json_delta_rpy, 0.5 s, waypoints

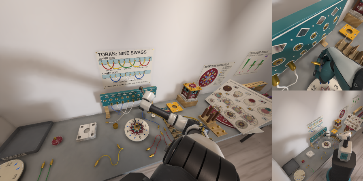R 436 -509 122, 47 32 -83, -5 -92 -38, 2, tips 18 34 106, 19 57 108, 7 45 63, -10 43 56, -22 42 51. Base. Head -45 35. Camera 55 -69 717, 58 -58 -58, -71 -71 0

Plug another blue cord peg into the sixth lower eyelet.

{"arm": {"position": {"x": 7.4, "y": 6.8, "z": 39.4}, "rotation": {"roll": 7.4, "pitch": 2.1, "yaw": -24.6}, "grip": 0.00, "thumb": {"thumb_x": 0.9, "thumb_y": 7.3, "thumb_z": -3.7}, "index": {"index_x": 1.0, "index_y": -8.4, "index_z": -4.7}, "middle": {"middle_x": 0.0, "middle_y": 0.0, "middle_z": -0.9}, "ring": {"ring_x": -0.3, "ring_y": 0.3, "ring_z": -0.3}, "little": {"little_x": 0.7, "little_y": -0.7, "little_z": 0.7}}, "base": {"forward": 0.0, "left": 0.1, "turn_left": 0.0}}
